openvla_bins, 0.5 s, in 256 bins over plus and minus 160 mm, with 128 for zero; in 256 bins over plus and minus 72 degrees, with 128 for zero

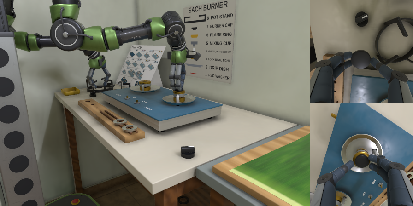R 96 -70 919, 3 96 27, -42 25 -87, 34, tips 0 -26 145, 12 25 147, -12 25 147. L -291 -98 1227, 3 96 27, 82 -18 55, 41, tips 0 29 145, 12 -29 146, -12 -28 146. Base. Camera 1131, -3 -96 -27

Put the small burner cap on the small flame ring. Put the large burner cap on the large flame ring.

85 104 161 127 99 120 75 128 128 128 128 129 128 128 128 128 221 102 86 128 128 128 53 128 128 128 128 128 128 128 128 128 128 128 128
